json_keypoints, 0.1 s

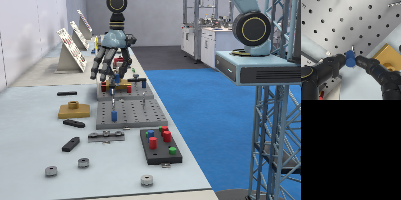R 604 19 156, 3 4 -100, 73 68 5, 15, tips 0 -21 176, 30 95 176, 0 17 178, -30 95 176. Base. Camera 522 1415 427, -4 -96 -27, -100 4 -1
{"arm": {"points": [599.8, 14.6, 275.8, 590.8, 7.5, 155.1, 616.3, 31.2, 156.8], "thumb": [0.0, -20.7, 175.5], "index": [30.3, 95.1, 175.9], "middle": [0.0, 17.4, 177.6], "ring": [-30.3, 95.1, 176.0]}, "base": [0.0, 0.0, 0.000]}

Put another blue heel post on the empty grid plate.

{"arm": {"points": [621.4, -18.6, 247.6, 618.3, -21.5, 127.3, 633.2, -7.7, 128.3], "thumb": [0.0, -13.7, 173.3], "index": [30.3, 94.7, 176.1], "middle": [0.0, 6.3, 173.2], "ring": [-30.3, 95.2, 175.9]}, "base": [0.2, 0.0, 0.000]}
